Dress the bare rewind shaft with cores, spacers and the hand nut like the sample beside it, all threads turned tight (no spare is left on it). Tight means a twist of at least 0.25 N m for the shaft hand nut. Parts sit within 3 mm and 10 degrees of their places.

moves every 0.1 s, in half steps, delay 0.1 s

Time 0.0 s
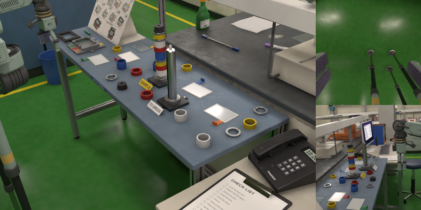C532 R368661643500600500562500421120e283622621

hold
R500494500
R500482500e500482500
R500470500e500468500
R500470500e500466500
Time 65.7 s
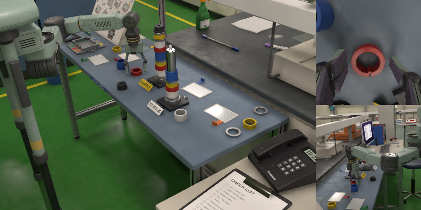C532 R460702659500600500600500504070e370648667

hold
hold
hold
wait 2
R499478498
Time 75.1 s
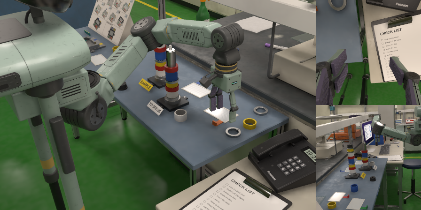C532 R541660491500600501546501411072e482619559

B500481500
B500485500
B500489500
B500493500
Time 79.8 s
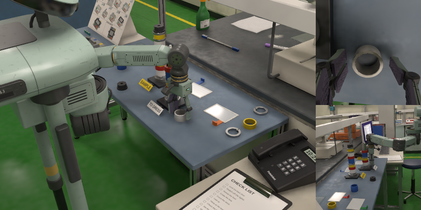C532 R509701556500600500566500425069e420646571

hold
hold
hold
hold
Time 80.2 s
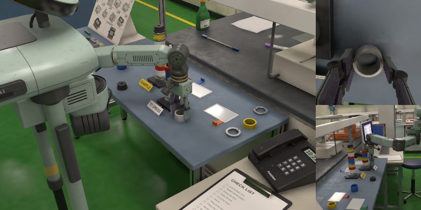C532 R509701556500600500566500425048e420646571

hold
R500476500
R498450501
R495422504
R491402510
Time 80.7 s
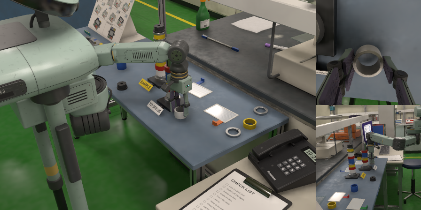C532 R509696557500600500566500425048e420644571

R488388513e489412483
R486386514e490408478
R487382516
R485382516
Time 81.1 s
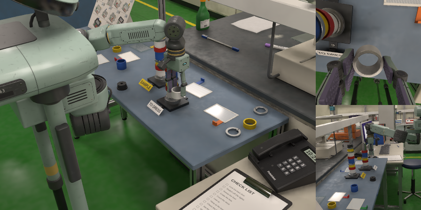C532 R507673559500600500566500425048e418628567

R484384521501500502500
R483386528
R480392544
R478410560
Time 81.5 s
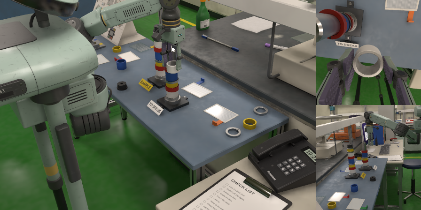C532 R503647564500600500566500425048e418617564

R485436572e511474489
R493462578
R502488561
R507502542
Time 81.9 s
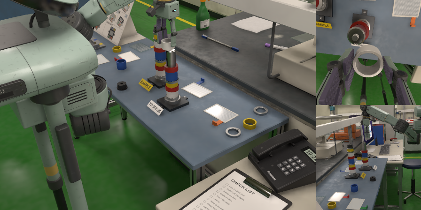C532 R500632578500600500566500425048e421611562

R506506528
R504506516
hold
R501502502
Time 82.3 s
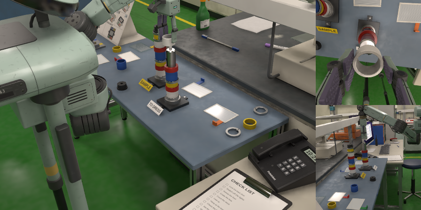C532 R501632584500600500566500425048e423612563

hold
hold
R504514505
R509528507
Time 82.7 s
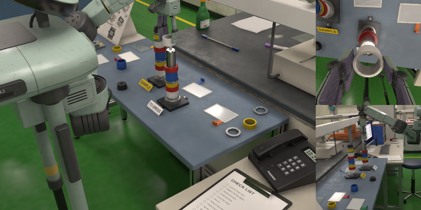C532 R501633585500600500566500425048e423612563

R509532507
R504528505
R501524502
R500524500
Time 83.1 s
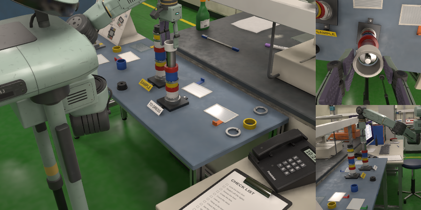C532 R502639586500600500566500425048e423615564

R500536500
R500548500
R500556500499498498500
R500554500
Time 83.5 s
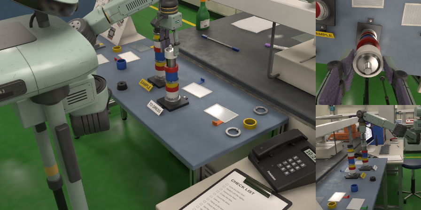C532 R502648586500600500566500425048e421619565

R500544500500500500500e487510501
R500528500500500500524e492494497
R500510500500500500500e495496498
Re497498499
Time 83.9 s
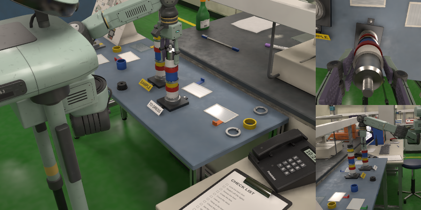C532 R502656586500600500566500425051e418622566

R500500500
hold
hold
hold
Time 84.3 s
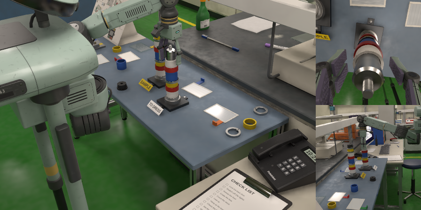C532 R502656586500600500566500425072e418622566

hold
R480500486
R460504468
R448510443
R452518418
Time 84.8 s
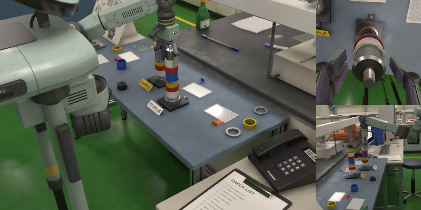C532 R498657583500600500566500425072e414622565

R482528402498502501500
R518534395e504496500
R546538395498502501500
R558538399498502501500
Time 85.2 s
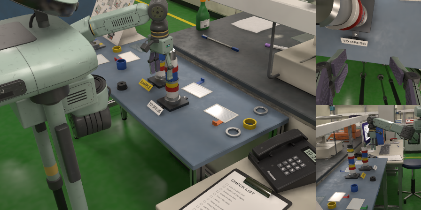C532 R494662563500600501566500425072e406623563

R561538402498502501500
R564538405
R571538411497502499500e590486511
R580542423
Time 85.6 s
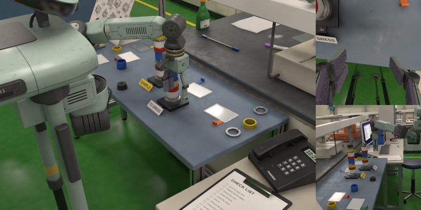C532 R509671540500600501565501424072e426620567

R592546439499502498500
R602548459499502498500
R612548479499502498500
R613548493499502498500
